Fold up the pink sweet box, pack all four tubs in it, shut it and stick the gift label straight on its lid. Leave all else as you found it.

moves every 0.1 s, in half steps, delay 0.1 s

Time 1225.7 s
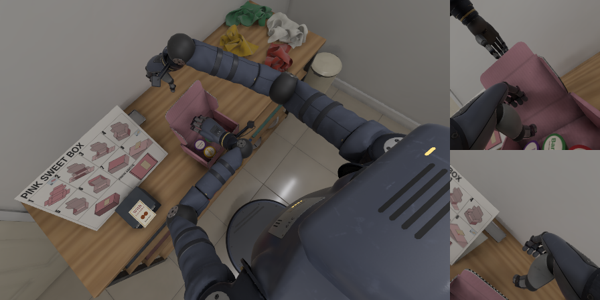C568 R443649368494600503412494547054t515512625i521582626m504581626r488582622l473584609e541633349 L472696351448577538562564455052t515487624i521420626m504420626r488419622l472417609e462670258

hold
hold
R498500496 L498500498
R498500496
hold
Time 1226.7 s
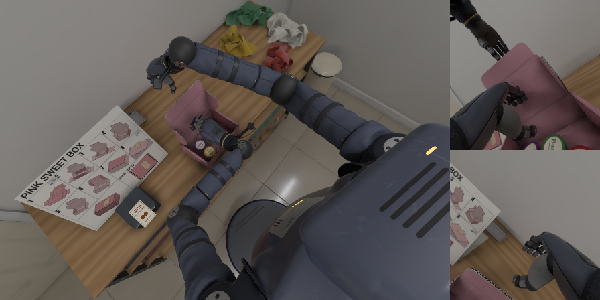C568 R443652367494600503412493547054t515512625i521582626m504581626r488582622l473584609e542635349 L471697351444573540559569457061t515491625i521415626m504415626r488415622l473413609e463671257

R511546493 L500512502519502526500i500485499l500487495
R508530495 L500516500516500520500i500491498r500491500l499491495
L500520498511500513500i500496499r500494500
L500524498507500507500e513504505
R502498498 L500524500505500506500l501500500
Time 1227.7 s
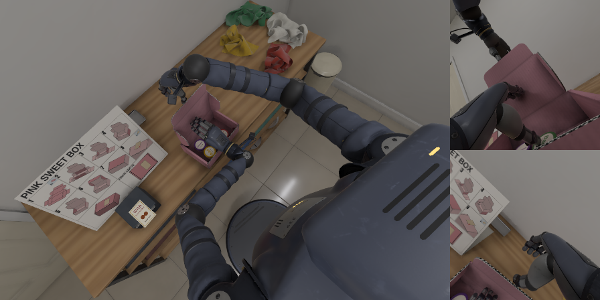C568 R452659361494600504412492548053t516513625i521582626m504581626r488582622l473584609e550642351 L471702351432553551543585469096t515506624i521394624m504394625r488393622l472396603e468673258

R535506472498500496500 Lt501510497
R535512472495500494500t499496499 Lt501511496
R534516474495500494500 Lt501512496m500496500
R530526479495500488500t500494499 L490508505t500513496i500499500
R524536481490500483500t500490500 Lt500514495m500495499
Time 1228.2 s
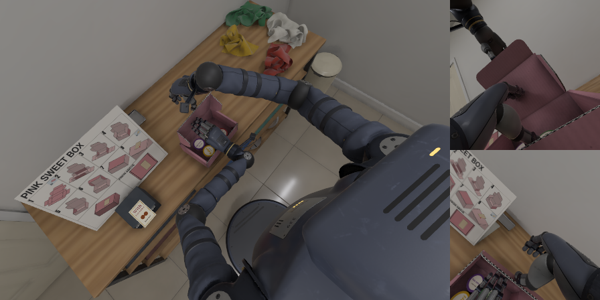C568 R461661354497600502412496548047t514520623i521582626m504581626r488582622l473584609e556647353 L472702351431552551542586470096t516507624i521396625m504397626r488394622l472396603e468673258

R517544486488498479500t501488501 Lt501515494i500498499m500494499
R509552493488498477500t501486501 Li500496499m500493499
R500556500488500477500t502485501 Lt500516493m500492499r500498499
R494554503490500481500t501485501 Lt500517493i500494498m500491499r500497499
R494536505495500488500t501489501 Lt500517493m500491499r500498499
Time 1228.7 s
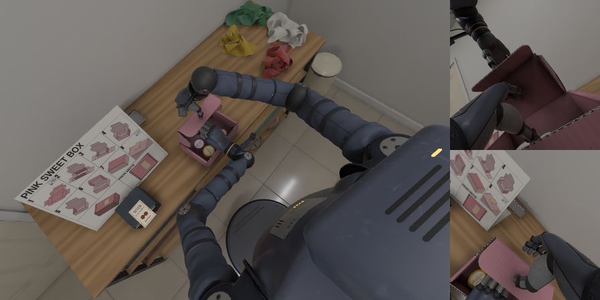C568 R465671351515599492413517547057t515510624i521582626m504581626r488582622l473584609e554648351 L472702351431552551542586470096t516508624i521396625m504397626r488394622l472396603e469673258

Rt501496500 Lt500517493m500491498r500499500
R498506504t501501500 Lt500517493i500501500m500492498r500501500
Rt501503500 Li500502501
Rt500505500 Lt499517493
Rt500506501
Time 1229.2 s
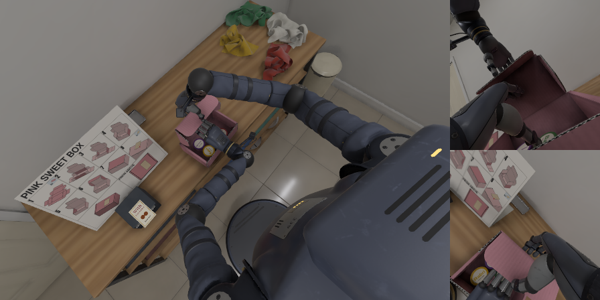C568 R465674351518598490414521547062t515504624i521582626m504581626r488582622l473584609e553648350 L472702352432553551543585469096t516511624i521393624m504393625r488393621l472396603e468673258

Rt500506501 Lt499517492
Rt500506500
Rt501506500 Lt499517492
Lm500498500
Ri500498500m500498500r500496500l500496500 Lm500499500
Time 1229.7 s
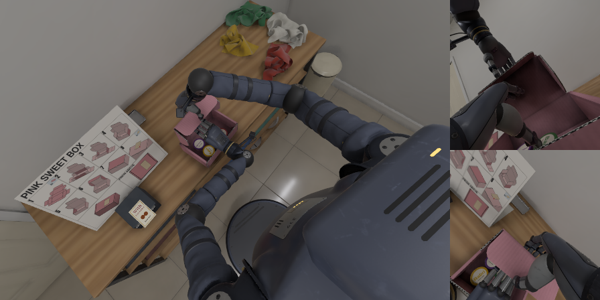C568 R465674351518598490414521547056t515511625i521582626m504581626r488582622l473584609e553648350 L471701352432553551543585469096t515512623i521394624m504390624r488393621l472396603e468673258

Rt501508499i500495499m500497499r500494500l500493500 Lt499511495i500501500m500501500r500502500l500501501
R496504504503500506500t501521497i500488499m500493499 L498508496t500492501i500509502m500512501r500510500l500507504
R493502507508498515500t503537491i500480497m500490498 L505498491t500486501i500513501m500515501r500513500l501509505
R493500507508498515500t504545486i499475495m500488497 L528486475493504495500t499486501i500514501m500513501r500513500l501508504
Rr500493498 L557476452486508483500i500511500m500512500r500513500l501510504e482506478
